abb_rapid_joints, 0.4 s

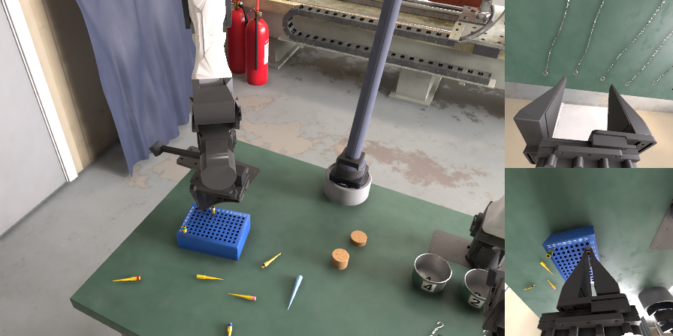R joints 33 -14 131 63 89 -68, 235 -231 58, -1 1 -100, -98 -20 1, 6. L joints 1 26 73 82 91 -1, 398 296 120, -2 2 -100, 4 100 2, 75. Camera 767 165 730, -67 -35 -66, -46 89 0
T_ROB_R: MoveAbsJ [33.3,-14.0,131.1,63.2,89.1,-68.0], vmax, fine, tool0;
T_ROB_R: g_MoveTo 6.0;
T_ROB_L: MoveAbsJ [1.5,26.1,72.8,82.5,91.2,-1.0], vmax, fine, tool0;
T_ROB_L: g_MoveTo 75.0;

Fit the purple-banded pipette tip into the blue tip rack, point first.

T_ROB_R: MoveAbsJ [33.4,-14.4,127.9,66.7,89.1,-68.0], vmax, fine, tool0;
T_ROB_R: g_MoveTo 4.5;
